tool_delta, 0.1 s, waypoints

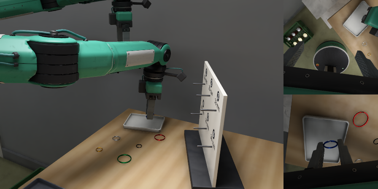R 27 401 825, -9 100 -2, 6 -2 -100, 29. L -66 199 954, 0 100 0, 24 0 -97, 110. Camera 452, 0 37 93, 100 0 0

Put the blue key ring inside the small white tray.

R499495504500498500495 L500501500500500500500
